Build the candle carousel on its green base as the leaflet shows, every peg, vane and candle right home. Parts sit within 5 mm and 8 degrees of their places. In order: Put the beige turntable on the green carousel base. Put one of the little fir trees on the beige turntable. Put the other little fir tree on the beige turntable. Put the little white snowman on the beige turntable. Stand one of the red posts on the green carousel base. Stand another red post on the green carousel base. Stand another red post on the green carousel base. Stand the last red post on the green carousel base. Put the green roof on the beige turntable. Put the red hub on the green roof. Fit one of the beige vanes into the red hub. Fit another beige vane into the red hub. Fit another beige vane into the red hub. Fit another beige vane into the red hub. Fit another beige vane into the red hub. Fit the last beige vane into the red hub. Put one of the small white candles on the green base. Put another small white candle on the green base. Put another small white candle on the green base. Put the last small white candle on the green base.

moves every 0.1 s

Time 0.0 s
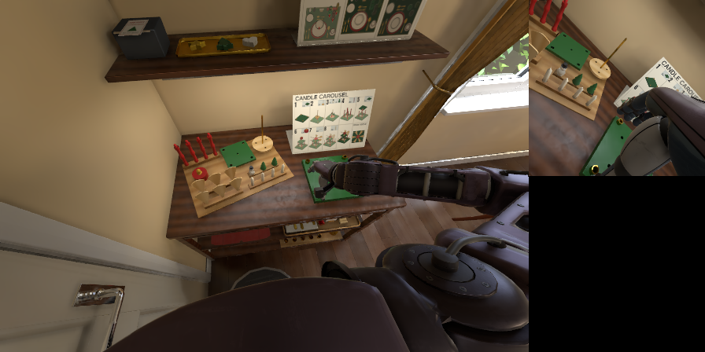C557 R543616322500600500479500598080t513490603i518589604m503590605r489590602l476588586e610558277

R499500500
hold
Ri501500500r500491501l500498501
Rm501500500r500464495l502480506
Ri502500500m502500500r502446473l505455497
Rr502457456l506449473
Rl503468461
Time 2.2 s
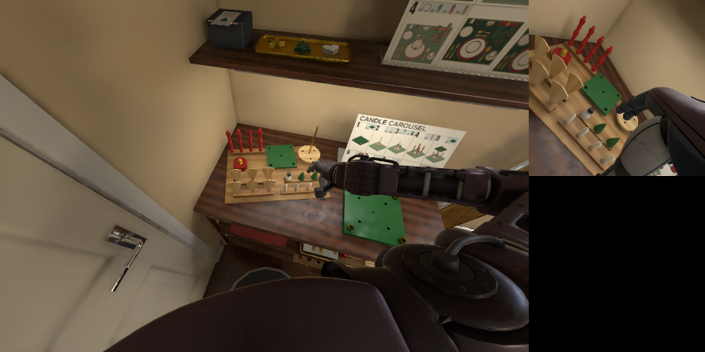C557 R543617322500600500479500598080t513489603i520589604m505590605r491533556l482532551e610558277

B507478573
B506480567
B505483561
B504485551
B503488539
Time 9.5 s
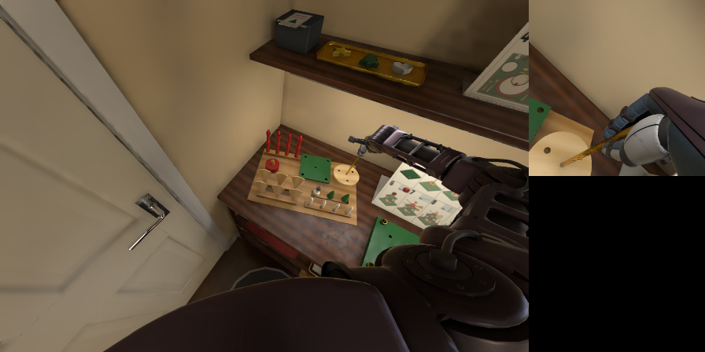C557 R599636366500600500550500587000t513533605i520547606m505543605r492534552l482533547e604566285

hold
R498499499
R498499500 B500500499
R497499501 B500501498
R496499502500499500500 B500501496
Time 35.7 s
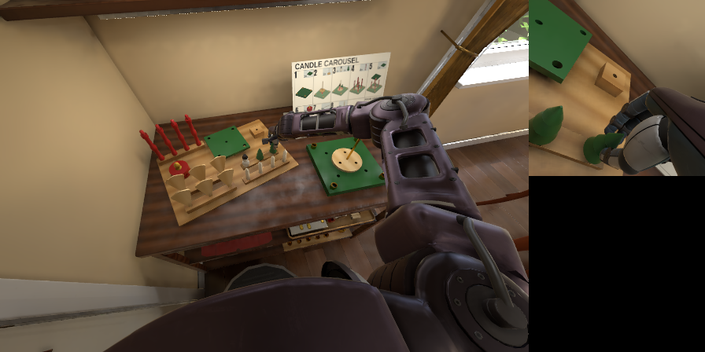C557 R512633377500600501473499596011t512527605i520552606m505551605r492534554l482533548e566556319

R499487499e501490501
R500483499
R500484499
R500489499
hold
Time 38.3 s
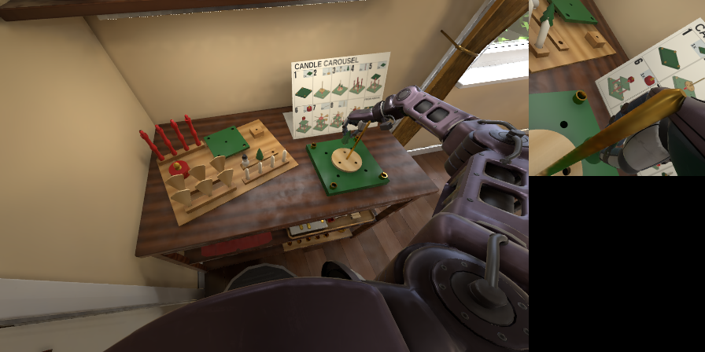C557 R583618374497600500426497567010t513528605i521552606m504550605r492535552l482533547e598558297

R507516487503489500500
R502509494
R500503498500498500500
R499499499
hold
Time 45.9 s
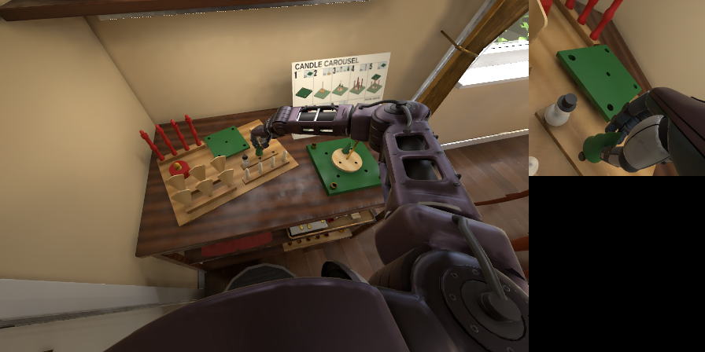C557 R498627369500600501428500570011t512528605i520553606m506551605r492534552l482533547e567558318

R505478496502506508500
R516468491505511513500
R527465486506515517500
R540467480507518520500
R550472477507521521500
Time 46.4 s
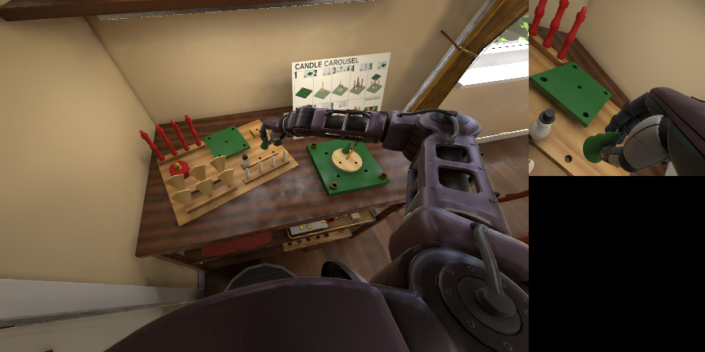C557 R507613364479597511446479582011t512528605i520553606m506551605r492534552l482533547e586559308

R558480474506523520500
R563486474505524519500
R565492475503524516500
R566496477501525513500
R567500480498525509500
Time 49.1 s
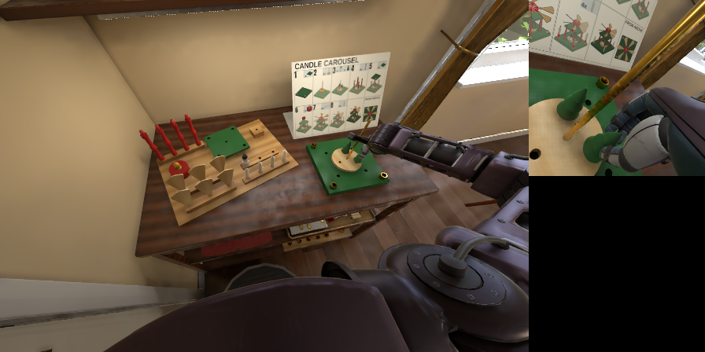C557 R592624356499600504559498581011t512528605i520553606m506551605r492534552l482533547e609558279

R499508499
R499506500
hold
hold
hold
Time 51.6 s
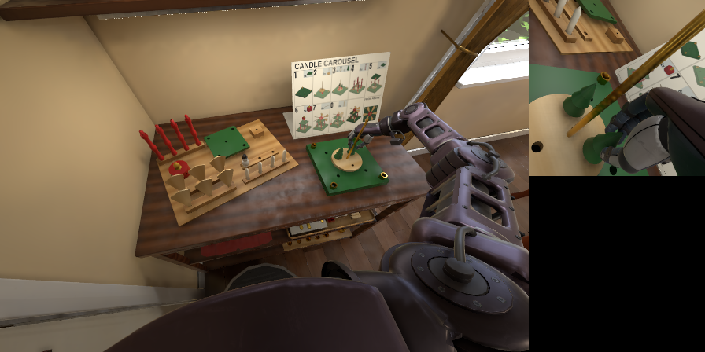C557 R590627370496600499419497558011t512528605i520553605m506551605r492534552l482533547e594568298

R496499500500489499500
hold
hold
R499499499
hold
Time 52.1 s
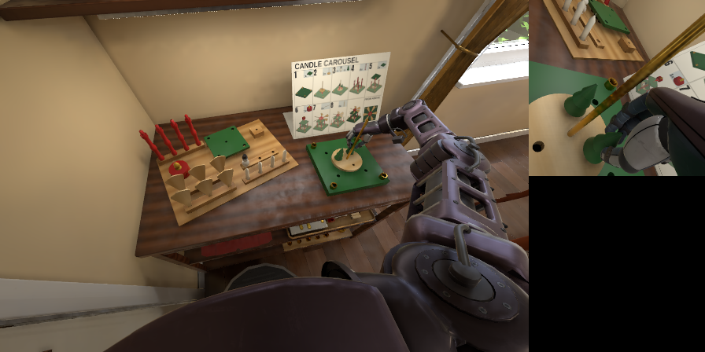C557 R589627370496600498413498550011t512528605i520553605m506551605r492534552l482533547e590568302

hold
hold
Rt501501500i500499500
Rt501500500i500499500
Rt500498500i500502500m500502500
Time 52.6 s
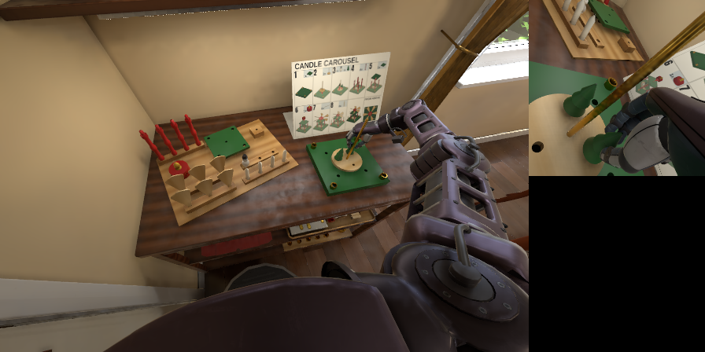C557 R589627370496600498413498550011t512528605i520553606m506551605r492534552l482533547e590568302

Rt500496500i500504500m500505500
Rt500489500i500510500m500510501r500500501l500500501
Rt501491500i500507500m500507501r500500502
Ri500503500
Rm500502500l500500501
Rr499500502l500500501
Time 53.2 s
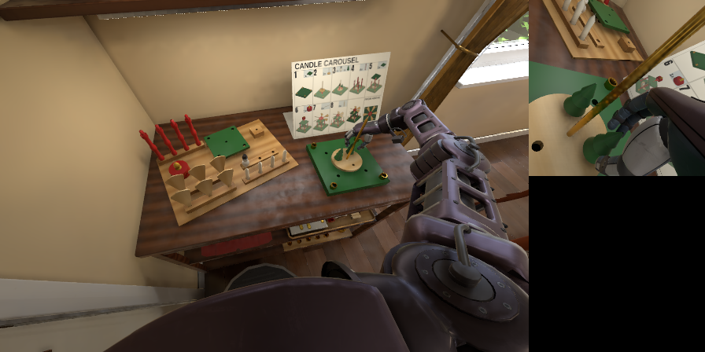C557 R589627370496600498413498550030t512518605i520561606m506561605r492534554l482533548e590568302

Rl500500501
Rl500500501
Rl500500501
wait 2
R499490499
R499479499i500501500m500501500
R498469501500502500500
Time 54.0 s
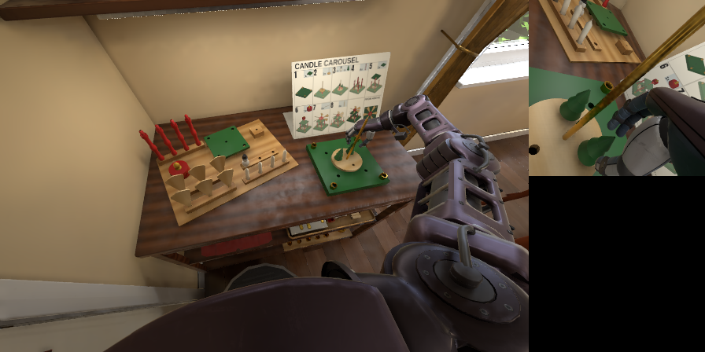C557 R589622370496600498413498550031t512518605i520561606m506561605r491534555l482533550e592566300

R493467505499504499500e508484499
R480472518497508499500e493485511
R465480531496511498500
R450488536496512498500
R442493533497511497500
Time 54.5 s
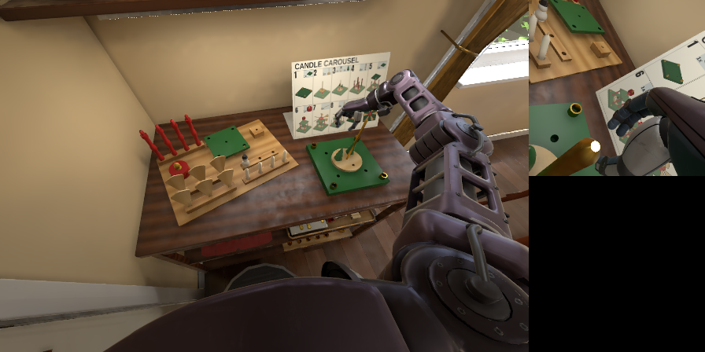C557 R575612382498600493422503563031t512518605i520561606m506562605r491534555l482533550e587561306

R438496524498509498500
R435497515499508498500
R433499506500506499500e489498507
R432499500500505499500
R434500492500504500500
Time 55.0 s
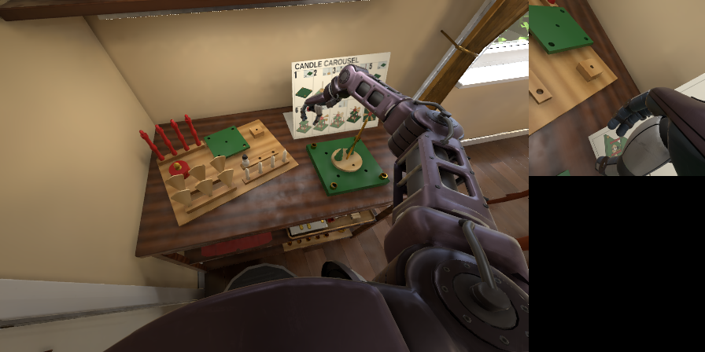C557 R543611388501600491430507571031t512518605i520561606m506562605r491534555l482533550e578560313

R433500487501503500500
R435501481502502500500
R436501477502501500500
R438502473502500500500e489499505
R439503469502499500500e486498507
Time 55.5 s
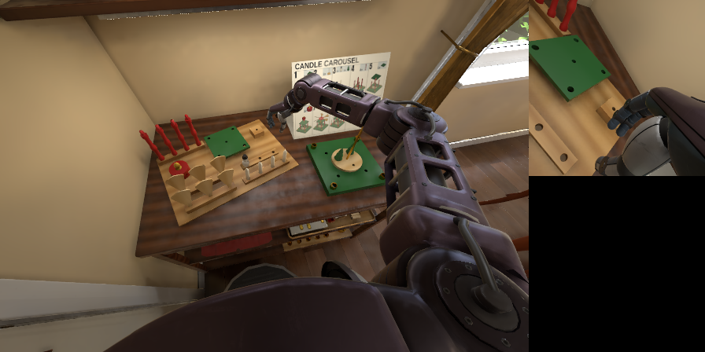C557 R511612378501600494431505573031t512518605i520561606m506562605r491534555l482533550e573560316

R441506466503499501500
R444508464503498501500
R450513465503498501500
R458517468503498500500
R471520477502498500500
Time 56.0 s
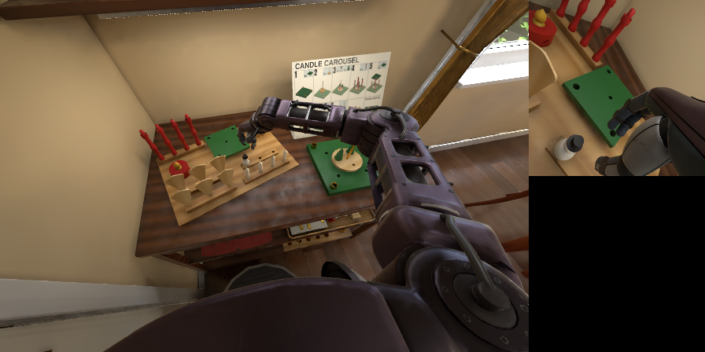C557 R487618363501600500429501571031t512518605i520561606m506562605r491534555l482533550e564563318

R483518486
R493511494
hold
R500500499
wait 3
R500506500
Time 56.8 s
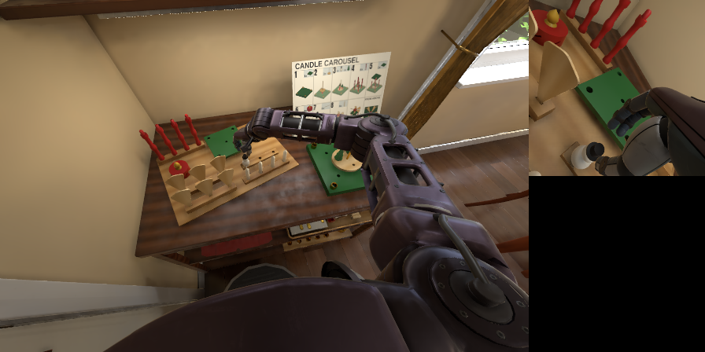C557 R484622360500600500429501570031t512518605i520561606m506562605r491534555l482533550e562567318

R500513500501500501500t500506500i500494500m500495500
R499516499
R499514499t500506500i500494500m500495500
R499508499t500505500i500494500m500495500
Rt500504500i500494500m500495500
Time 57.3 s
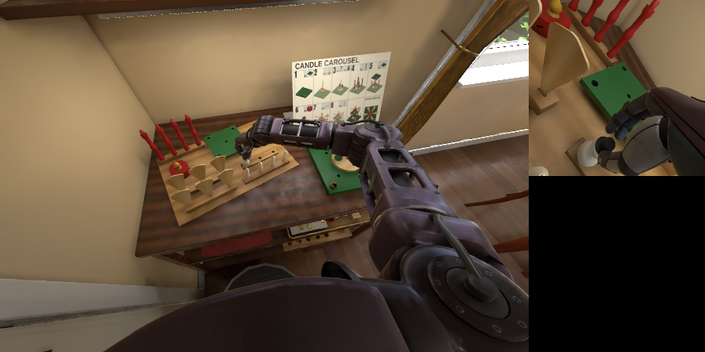C557 R484628361500600500429499570020t513524605i520555606m506557605r491534555l482533550e561571317

Rt500505500i500493500m500495500
Rt500505500i500493500m500495500
R500500499t500506500i500493500m500495500
Rt500501499i499498499m500494500
Rt501506498i499496498m500498499
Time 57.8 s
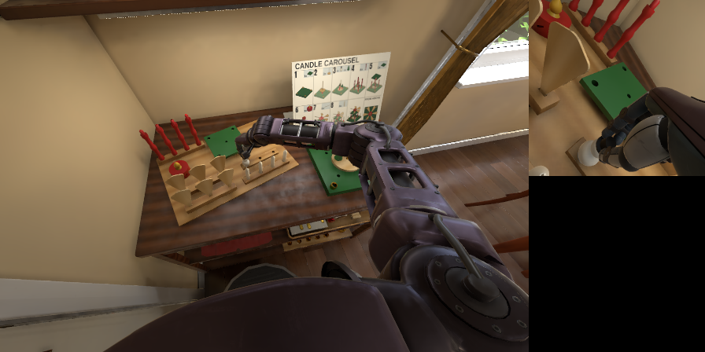C557 R484628361499600501429499570009t512526606i521547607m506550606r491534555l482533550e561571317

Rt501511497i498494498m499497498r500500499l501500499
R499500499i499495499m499498498r500500498l501500498
R499499499t501509498
R499494499t502509497i499494498m500497498r500500498l500500498
R499488499r500500498l500500498e501489503
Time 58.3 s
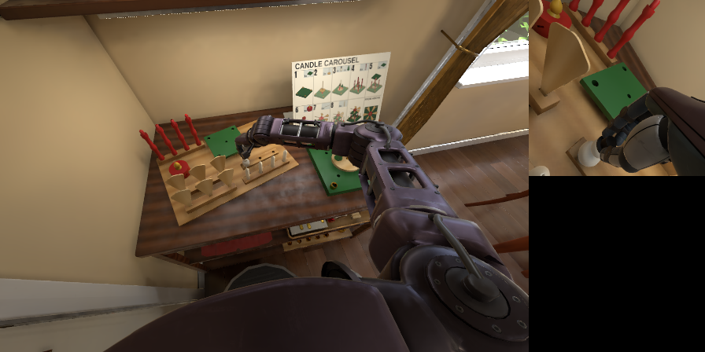C557 R484628361500600500429499570007t512528605i521548607m505548605r491534553l482533548e561570317

R499483499r500500498e502488503
R499484499t502506498r500500498l500501498
R500489499r500501498
Rm500500501
hold
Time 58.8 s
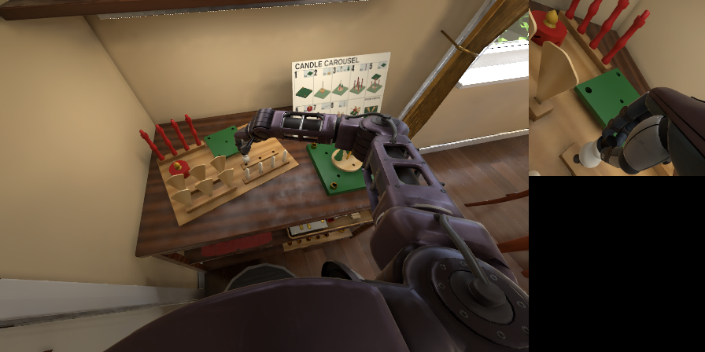C557 R484622361499600500429499570007t512528604i521548607m505548604r491535550l482534545e562567318

hold
R500490498500501501500
R502478497500503502500
R511464493500507503500
R522458489500511505500
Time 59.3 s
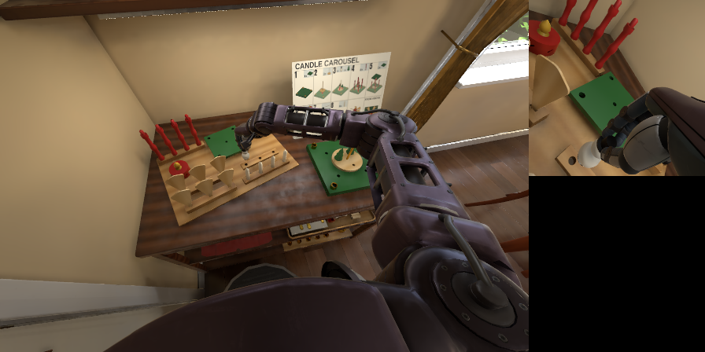C557 R486615360497600500432498573007t512528604i521548607m505548605r491535550l482534545e566564318

R538460483500515506500t503507499m500499499
R551469479500518507500t503508498i498493497
R560481478500520506500t503509498m500498499r500500499e556491467
R563491479500522505500i498492497m500499499e553493462
R566499482500523504500l500500499e550494457
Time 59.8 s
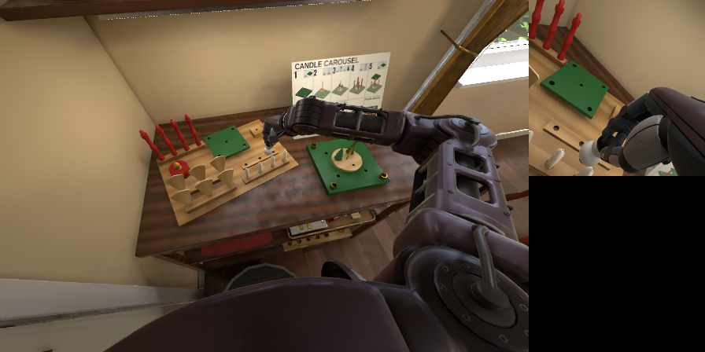C557 R510602351487599504458491590006t512529605i521548606m505547604r491535549l482534545e590559305

R566504485500523503500r500501499e543493456
R566508489499523501500
R566511492499524500500
R566512495499525500500
R565514498498526499500
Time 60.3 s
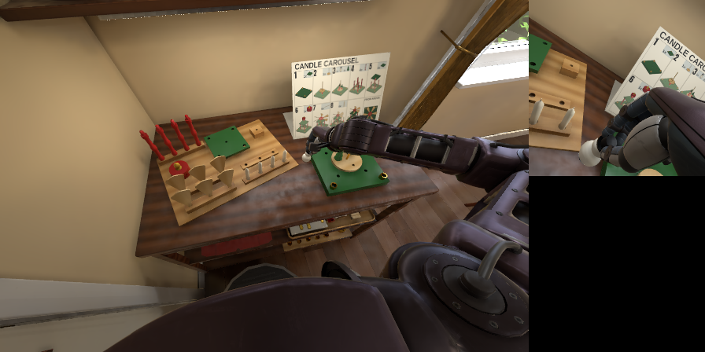C557 R543606346486599509498490599006t512529605i521548606m505547604r492536549l481534544e607555284

R564515502498527498500
R564516506498528497500
R563516510497529496500
R560515513497528495500
R552514514497526495500
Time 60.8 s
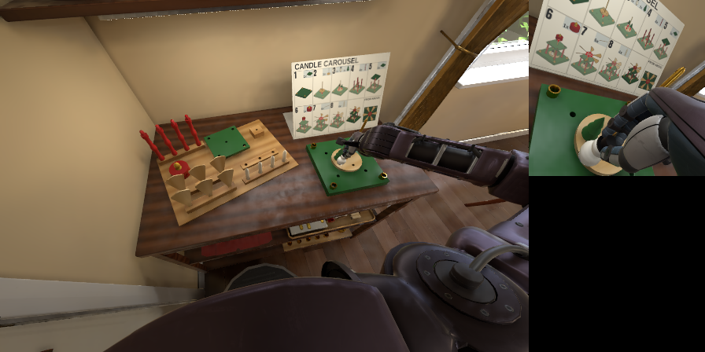C557 R575614349495599509543494590006t512529605i521548606m505547604r492536549l482534544e611553276

R541511514498521495500
R529509512498514497500t504509498
R520507509499507498500
R510504505
hold
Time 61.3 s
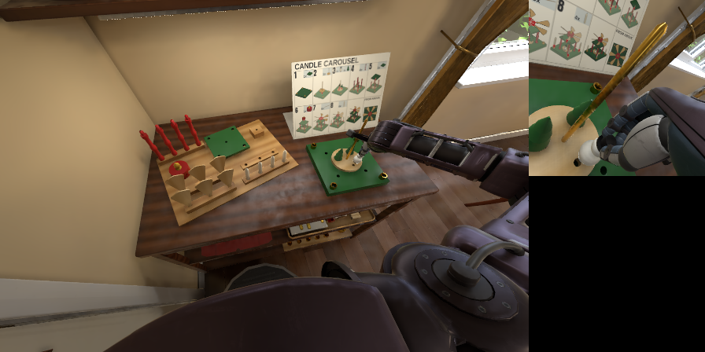C557 R590618354501600507562494578006t513529605i521548606m505547604r492536549l482534544e610555278

Rt503506498i498493497m500501500
Rm500501501r500499501l501500501
hold
Rt502506498i498493498
R498500498r500500501l500500501
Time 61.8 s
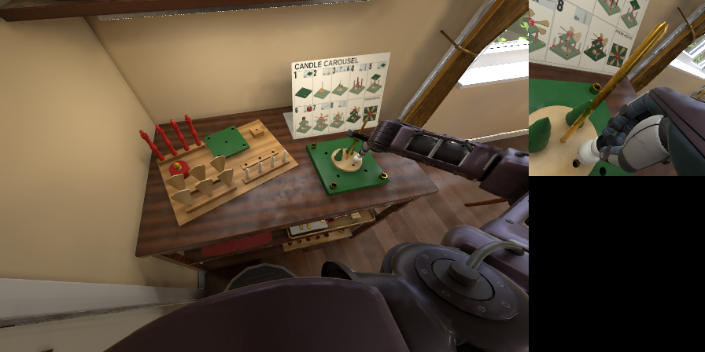C557 R590618355502600507561493579007t513528605i521548606m505548605r492535550l482534545e610555278

R496501497
R496501496
R496500497
R497500497
R497502498
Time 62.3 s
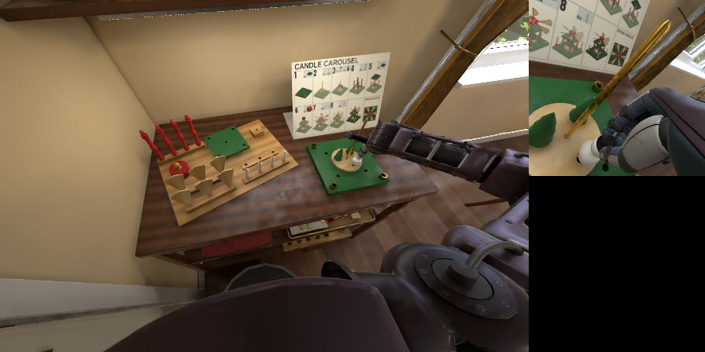C557 R589619353502600507561493579007t513528605i521548606m505548605r492535550l482534546e610555278

R498504498
R499507500
R500509501
R500508501
R499504501
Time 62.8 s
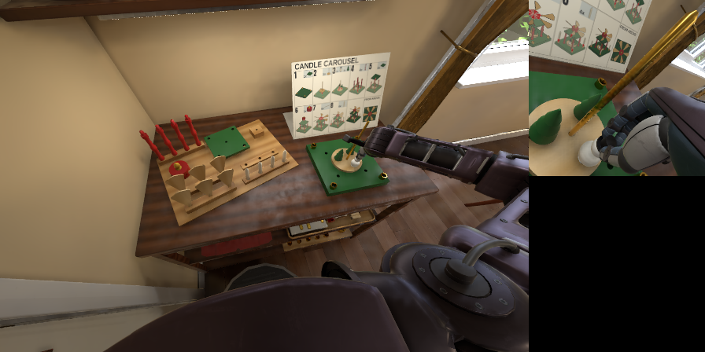C557 R589622353502600507561493579007t513528605i521548606m505548605r492535550l482534546e610556279

hold
hold
hold
hold
hold
R499499500
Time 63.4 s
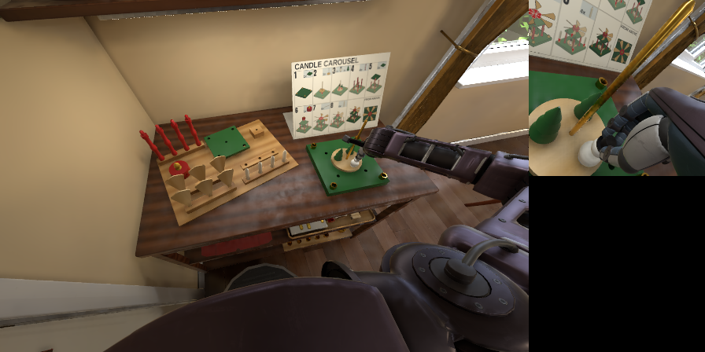C557 R589622354502600507561493579007t513528605i521548606m505548605r492535550l482534546e610556279

hold
hold
Rt501503500i499497499
Rt500499500i500499500
Rt500498500i500502500m500502500
Rt500496500i500504500m500505500
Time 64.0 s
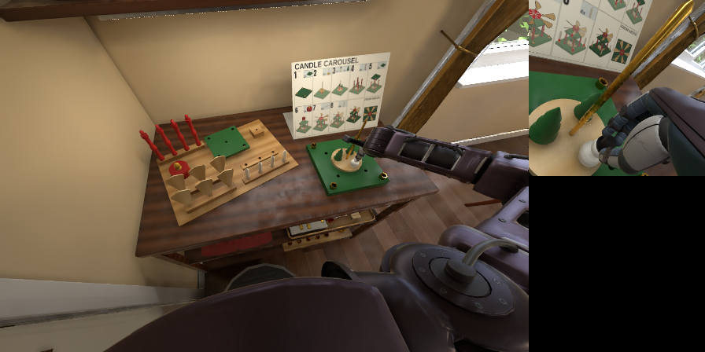C557 R589622354502600507561493579010t513526605i521549606m505549605r492535550l482534546e610556279

Rt500490499i499513499m500511500r500500501l500500501
Rt500490499i499514499m500511500r500500502l500499502
Rt500493499i499509499m500508500r500500503
Rt500498500r500500502l501499502
Rr500500502l501499502
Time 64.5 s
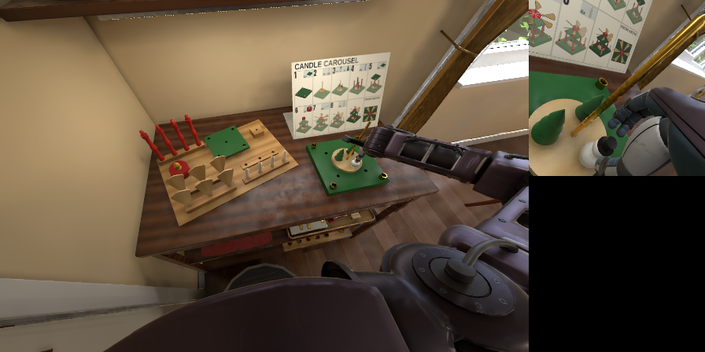C557 R589622354502600507561493579032t512517604i520562605m505561605r492535553l482533548e610556279

Rl500500501
R499495500l500500501
R499486500r500499501l500500501
R501479493
R503475481
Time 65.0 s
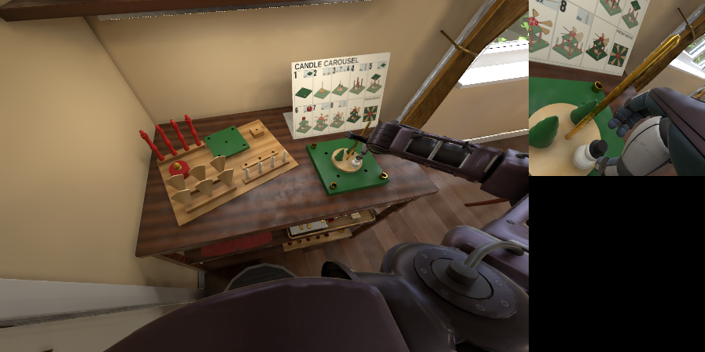C557 R589617352502600507561493579032t513517604i520562605m505561605r492534555l482533550e611555277

R506479469r500500501
R508486460
R508494460
R506497468e508487473
R504499480e505494482
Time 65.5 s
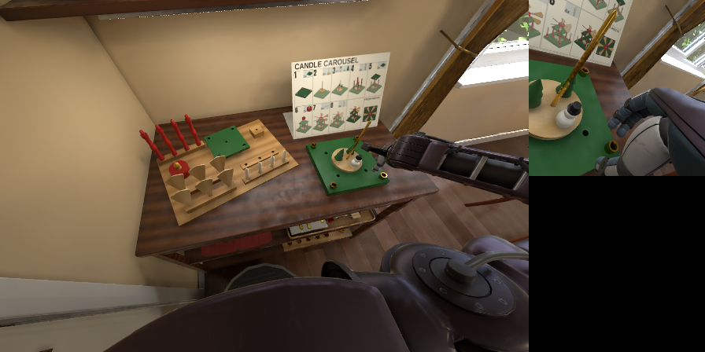C557 R592611336502600508561493579032t513517604i520562605m505561605r492534556l482533550e615545263

hold
R500500498
hold
hold
B500500501
B500501507
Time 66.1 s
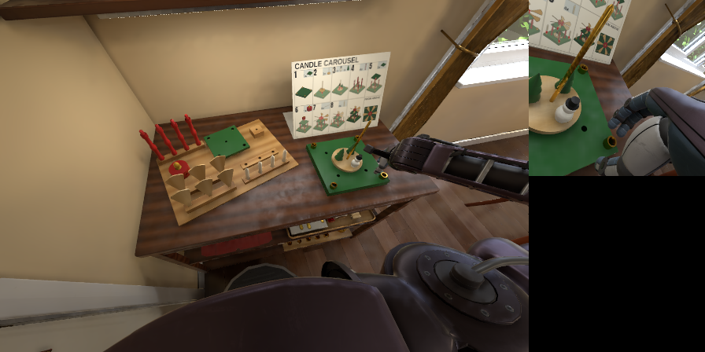C557 R593611334502600507561493579032t513517604i520562605m505561605r492534556l482533550e616545261

B501503520
B502505535
B502506549
B502508560
B503509569
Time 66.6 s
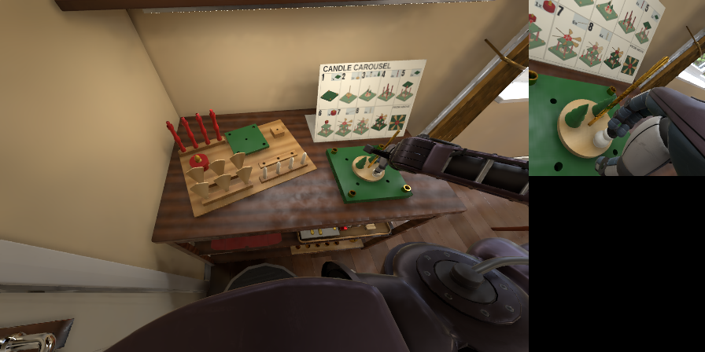C557 R593611334502600507561493579032t513517604i520562605m505561605r492534556l482533550e616545261

B503510573
B503510575
B503510574
B502509568
B502508561
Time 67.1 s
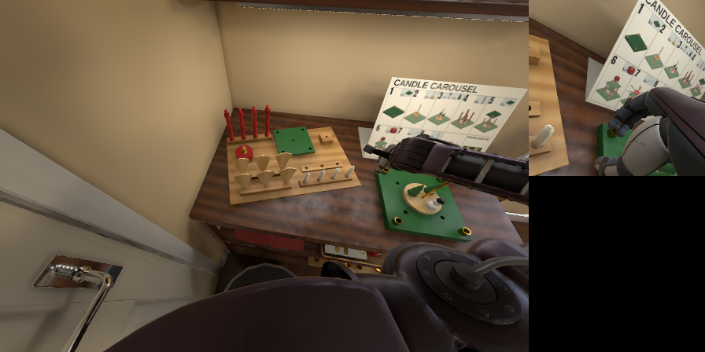C557 R593611334502600507561493579032t513517604i520562605m505561605r492534556l482533550e616545261

B502507551
B502505537
B501503522
B500501509
hold
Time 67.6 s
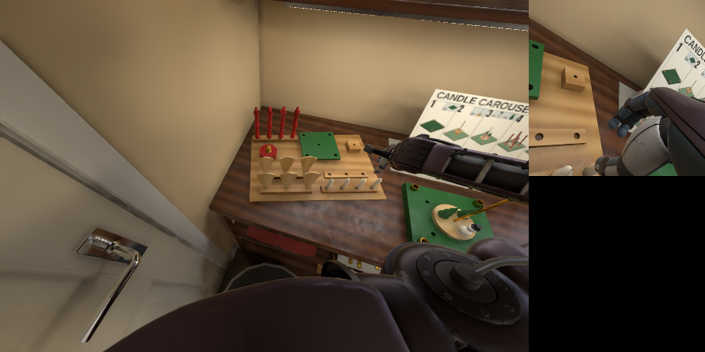C557 R593611334502600507561493579032t513517604i520562605m505561605r492534556l482533550e616545261

hold
hold
hold
R493497509500497500500i500499500
R487494519500494501500
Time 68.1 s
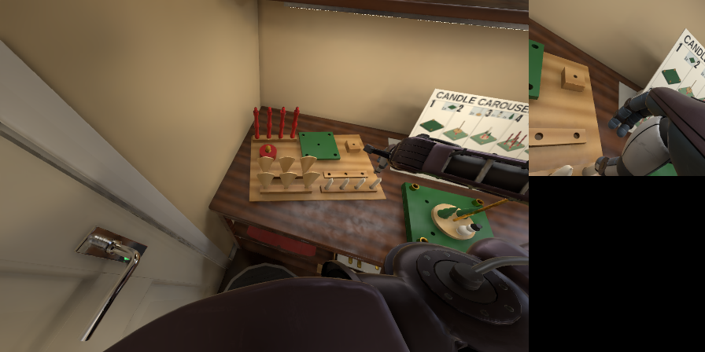C557 R592611335501600507561493579032t513517604i520562605m505561605r492534556l482533550e616545262

R478491533500489502500
R471490544500486502500
R465488552500483502500
R461487554500483502500
R458486556500483502500
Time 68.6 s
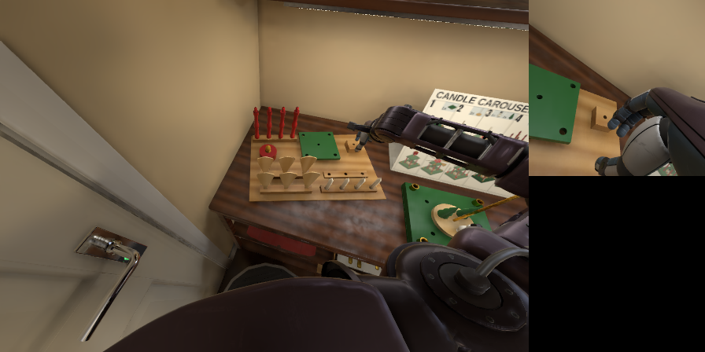C557 R578606356496600506540496591031t513517604i520561605m505561605r492534556l482533550e610552278

R456487555499484501500
R455488554499484500500e467509548
R453489552500485499500e462503548
R451489549500486499500e457502546
R449490546499486498500
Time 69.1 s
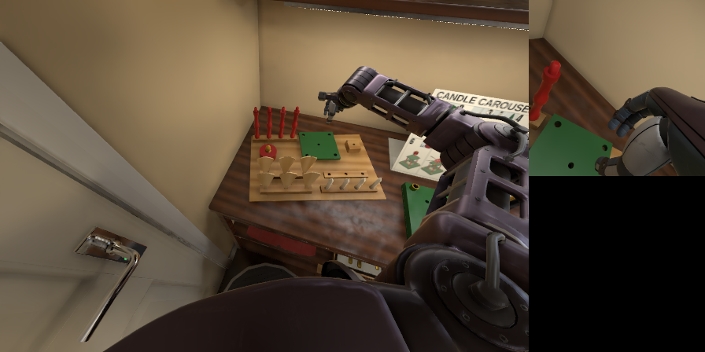C557 R556601383495600502515498599031t513517604i520561605m505561605r492534556l482533550e593556302

R448491540499487496500
R450494533499490495500
R459497520500494496500
R470500509500497498500
R485501501
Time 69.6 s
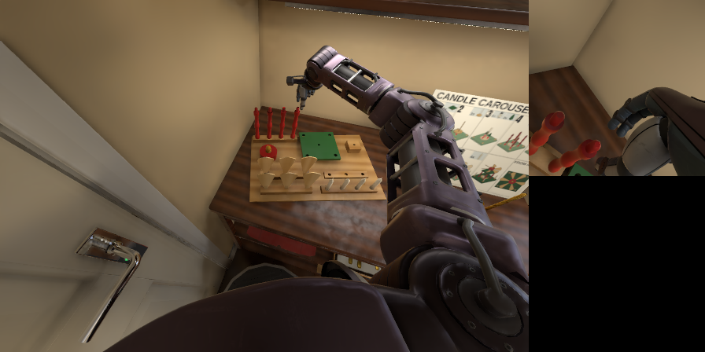C557 R535599397500600499500501600031t513517604i520561605m505561605r492534556l482533550e573557316

hold
hold
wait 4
R499499498
hold
hold
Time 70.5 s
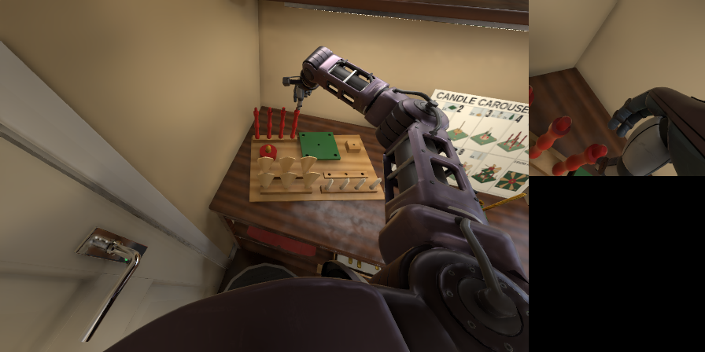C557 R534599397500600500500500600031t513517604i520561605m505561605r492534556l482533550e571557317

hold
R500507497
R500515496501499500500
R500522497
R500524498t500505500i500495500m500496500
R499522499
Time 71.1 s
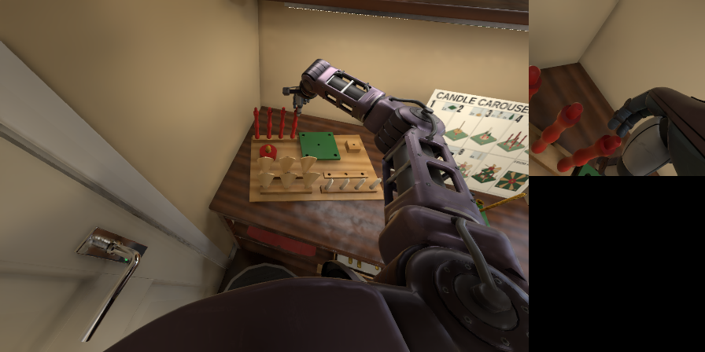C557 R534607396500600500499500600030t513518604i520560605m505560605r492534556l482533550e572561316

R499517499i500495500m500496500
R499508499t500504500i500495500m500496500
Rt500504500i500495500m500496500
Rt500504500i500495500m500496500
Rt500504500i500495500m500496500
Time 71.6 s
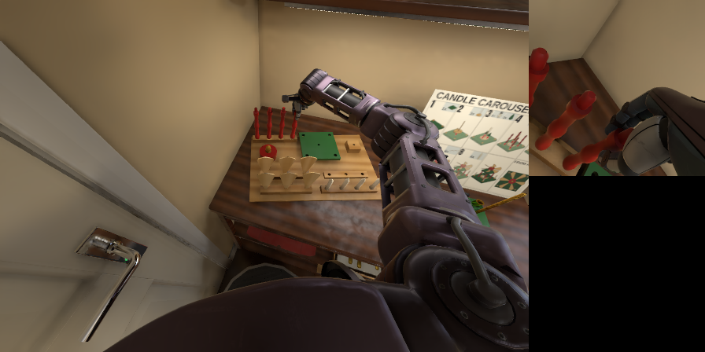C557 R534611396500600500499500600015t513525604i520552605m505554605r492534556l482533550e572563316

Rt500504500i500495500m500496500
Rt500504500i500495500m500496500
Rt500499500i500499500m500496500
R499500499m500496500
Rm500495500
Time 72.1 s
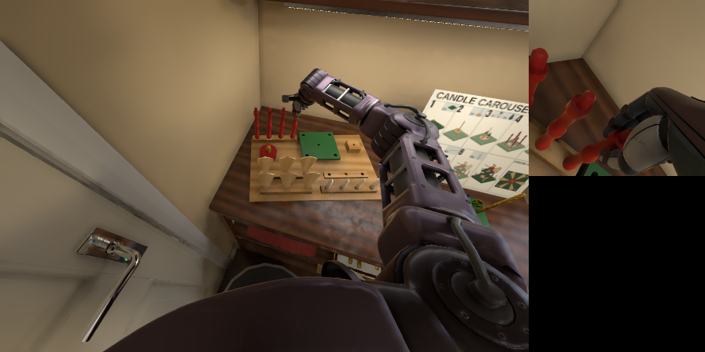C557 R534611396500600500499500600011t512525605i520549606m505548605r492534556l482533550e571563316

R499498499t501507498i499496499m500500499r500500499
R500491499t501509498i499495499r500500498l500501498e502493501
R500481499i499496499l501500498
R502470498t500506499m500499500r500500498
R506463496r500500498l500500498
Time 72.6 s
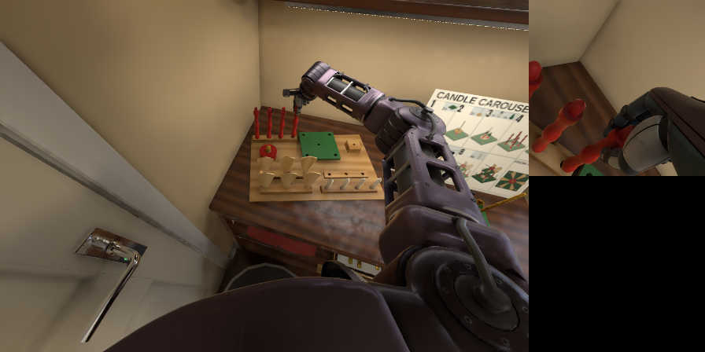C557 R534605396500600501499499600008t512528604i520549606m505549605r492534554l482533548e573559316

R519465492r500500498
R532472488
R534483488
R526492490
R513498495
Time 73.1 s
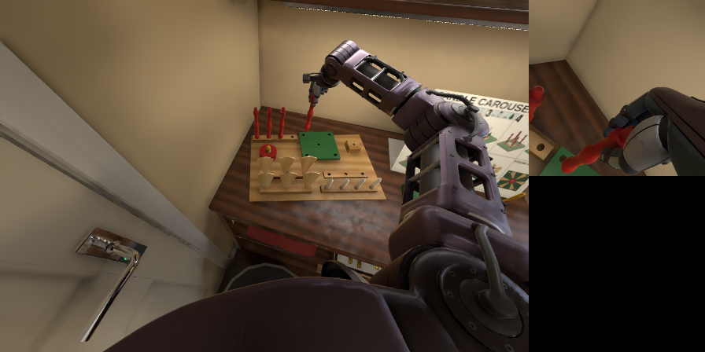C557 R547594392500600501499499600008t512527605i520549606m505548605r492534552l482533546e583555311

R503499498500500499500
R500500499
hold
hold
Rt502505499i499495498r500501499
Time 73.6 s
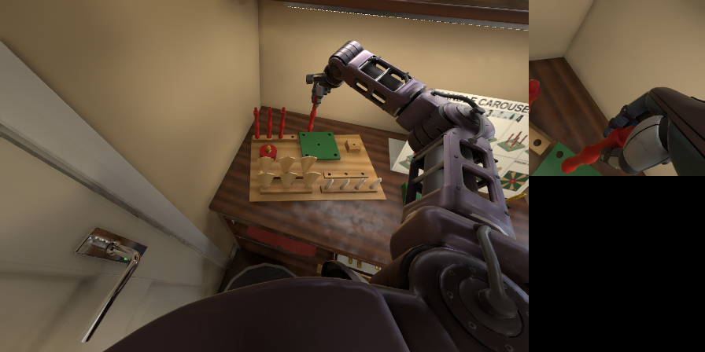C557 R548594392501600501499499600008t512527605i520549606m505548605r492534552l482533546e584555310

hold
B500500493
B500500479
B500500464
B500500451
